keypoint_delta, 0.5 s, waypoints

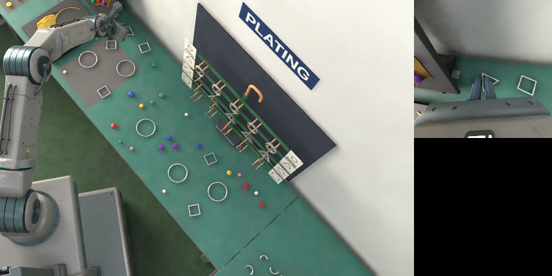R -178 1459 891, 36 79 50, 81 0 -59, 8. Base. Camera 1485, 9 95 30, 100 -9 0

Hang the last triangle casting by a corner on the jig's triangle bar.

R500511500497499502504499497 B500500500
